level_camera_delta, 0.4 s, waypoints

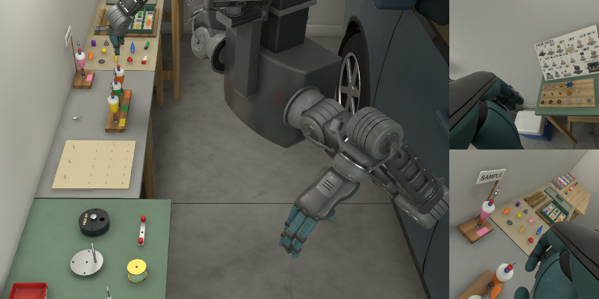R -387 1098 1858, 1 100 0, -27 0 96, 13, tips 17 27 106, 18 66 107, 7 43 74, -10 41 66. L 186 766 671, 0 100 0, 80 0 60, 96, tips 15 12 123, 21 -106 124, 4 -106 125, -13 -107 122. Base. Camera 1389, 2 65 76, 100 -4 0

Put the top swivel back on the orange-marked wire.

R500500500500500500501t500500500i500500500m500500500r500500500 L500500500500500500500 B511516596
